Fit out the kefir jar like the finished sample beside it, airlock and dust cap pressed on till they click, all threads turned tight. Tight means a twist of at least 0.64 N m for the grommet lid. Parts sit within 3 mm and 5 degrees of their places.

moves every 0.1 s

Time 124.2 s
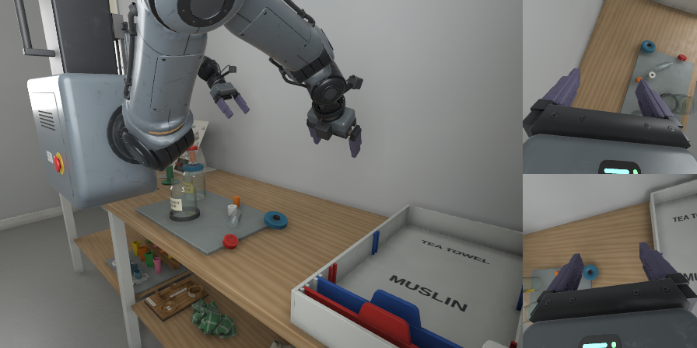C515 R545532442531570564577521440094e480469335 L476519547558576471445510417094e361483560

hold
R500499500 L500499500
R500496500e500496500 L500496500e500496500
R500492500e500492500 L500492500e500492500
R500489500e500488500 L500488500e500488500
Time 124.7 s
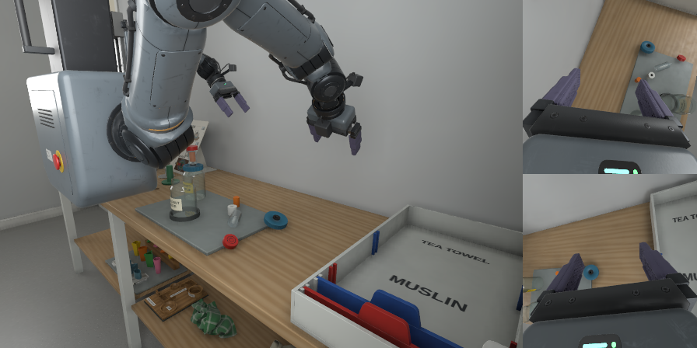C515 R545530442531570564577521440094e480467335 L476517547558576471445510417094e361481559

R500486500e500485500 L500485500e500485500
R500482500e500482500 L500482500e500482500
R500478500e500480500 L500479500e500480500
R500475500e499478500 L500475500e501477499
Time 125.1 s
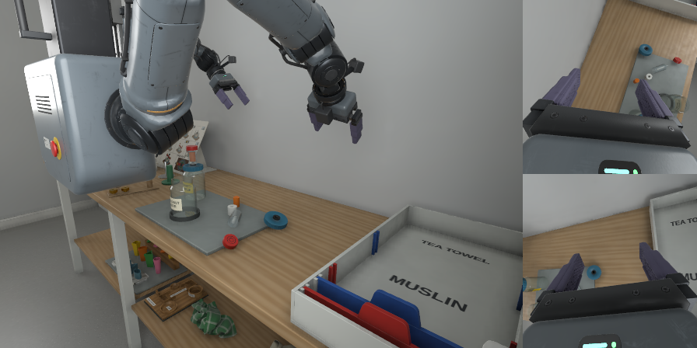C515 R545522442531570564577521440094e480459335 L476509547558576471445510417094e361473559

R500475500e499478500 L500475500e501477499
R500477500e500479500 L500478500e500478499
R500479500e500479500 L500480500e500479500
R500479500e500479500 L500479500e500479500
